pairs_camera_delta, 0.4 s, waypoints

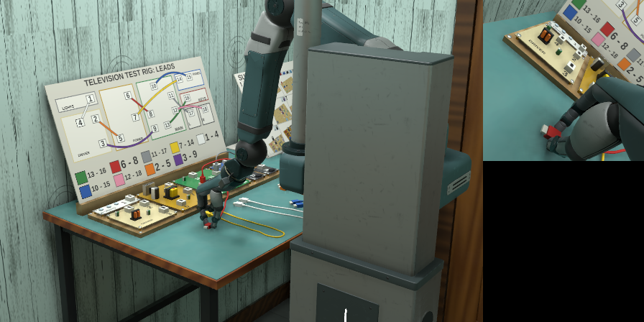R -81 153 1727, -3 96 28, -76 -21 61, 2, tips 15 34 125, 16 58 126, 6 44 71. Base. Camera 698, 0 -95 -31

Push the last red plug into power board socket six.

position x=+2 y=+2 z=+6 rotation rx=-11.2 ry=+18.0 rz=+20.8 grip=-2 thumb thumb_x=+2 thumb_y=+7 thumb_z=-2 index index_x=+1 index_y=-6 index_z=-2 middle middle_x=+0 middle_y=+0 middle_z=-4 | base forward=+0 left=+0 turn_left=+0.0
